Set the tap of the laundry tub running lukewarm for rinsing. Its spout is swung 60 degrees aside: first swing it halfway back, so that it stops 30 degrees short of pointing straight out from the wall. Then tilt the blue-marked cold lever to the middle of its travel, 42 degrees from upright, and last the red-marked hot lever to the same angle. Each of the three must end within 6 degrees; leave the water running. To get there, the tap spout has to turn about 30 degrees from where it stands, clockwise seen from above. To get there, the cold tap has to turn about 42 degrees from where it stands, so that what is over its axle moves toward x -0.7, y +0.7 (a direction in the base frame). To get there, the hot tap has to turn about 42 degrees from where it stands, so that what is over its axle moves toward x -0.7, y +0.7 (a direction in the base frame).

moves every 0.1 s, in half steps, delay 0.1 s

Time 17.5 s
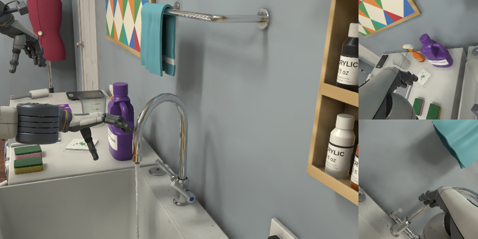C518 R455603504558581508571445544096t515488623i521606624m504606625r487607622l472605602e432562426 L391554526500600500460500408096t515512623i521394624m504394625r487393622l472396602e318532500

done
